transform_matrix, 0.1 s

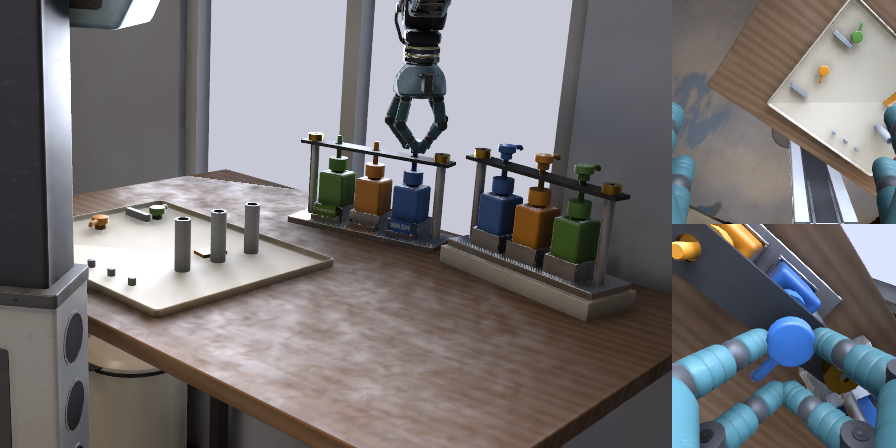R 500 -481 175, 0 -3 -100, 26 -96 3, 20, tips 19 -14 129, 19 22 130, -19 4 130, -19 -6 130. L 473 144 451, 0 0 -100, 0 -100 0, 112, tips 19 66 131, 19 -66 131, -19 -66 131, -19 66 131. Base. Camera -1075 -463 478, 96 7 -28, 9 -99 6
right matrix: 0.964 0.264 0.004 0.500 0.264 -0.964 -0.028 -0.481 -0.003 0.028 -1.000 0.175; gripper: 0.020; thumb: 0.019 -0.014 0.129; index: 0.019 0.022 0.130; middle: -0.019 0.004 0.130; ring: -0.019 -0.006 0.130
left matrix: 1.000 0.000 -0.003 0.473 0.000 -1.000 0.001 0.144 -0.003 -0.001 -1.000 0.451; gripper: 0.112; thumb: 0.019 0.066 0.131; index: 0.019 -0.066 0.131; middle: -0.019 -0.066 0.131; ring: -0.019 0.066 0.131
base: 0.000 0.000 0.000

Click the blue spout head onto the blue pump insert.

right matrix: 0.965 0.264 -0.002 0.499 0.264 -0.964 -0.027 -0.481 -0.009 0.026 -1.000 0.175; gripper: 0.005; thumb: 0.019 0.010 0.117; index: 0.019 -0.019 0.107; middle: -0.019 -0.032 0.101; ring: -0.019 0.030 0.102
left matrix: 1.000 0.001 -0.003 0.473 0.001 -1.000 0.000 0.144 -0.003 0.000 -1.000 0.452
